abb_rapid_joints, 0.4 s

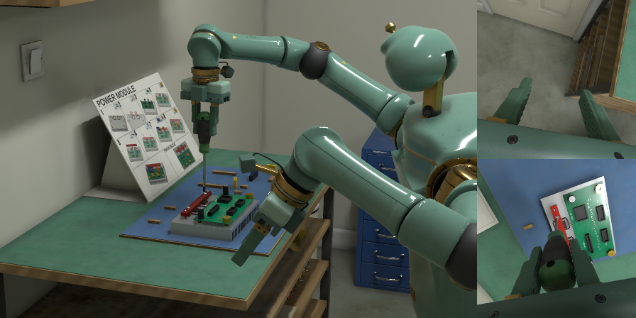R joints 141 36 -113 66 -105 120 99, 629 -293 220, 2 2 -100, -92 38 -1, 33. L joints 130 83 -89 126 -120 94 4, 516 348 182, 54 -11 -83, -21 -98 -1, 60. Torso joints 161. Camera 491 1568 702, 3 -96 -29, -100 -3 1
T_ROB_R: MoveAbsJ [140.6,35.6,-112.8,65.9,-105.3,119.9,98.6], vmax, fine, tool0;
T_ROB_R: g_MoveTo 33.1;
T_ROB_L: MoveAbsJ [129.9,82.6,-88.6,126.0,-120.5,94.3,4.5], vmax, fine, tool0;
T_ROB_L: g_MoveTo 60.3;
Set_torso [161.1];

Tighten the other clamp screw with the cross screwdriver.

T_ROB_R: MoveAbsJ [139.9,36.3,-111.8,66.7,-105.9,119.8,109.5], vmax, fine, tool0;
T_ROB_R: g_MoveTo 26.9;
T_ROB_L: MoveAbsJ [129.9,82.5,-88.6,125.9,-120.5,94.3,4.5], vmax, fine, tool0;
